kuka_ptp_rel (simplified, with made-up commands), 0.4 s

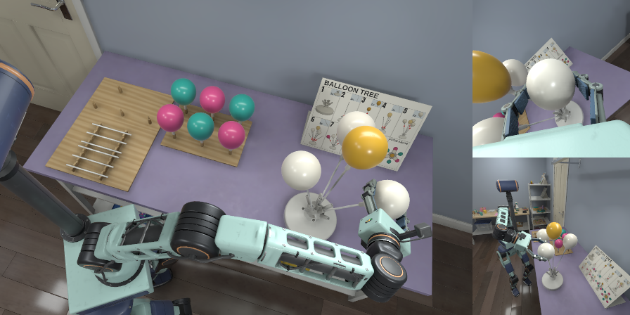R joints 24 40 -9 59 67 72 -68, 744 -122 448, 64 59 -49, 50 -80 -32, 96. Torso joints 377. Base. Camera 244 -297 1225, 19 45 -87, 95 -31 5

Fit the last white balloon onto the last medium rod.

PTP_REL {A1 -0.25, A2 -0.33, A3 0.46, A4 2.74, A5 0.42, A6 -1.49, A7 -2.05}
GRIP(91.3)
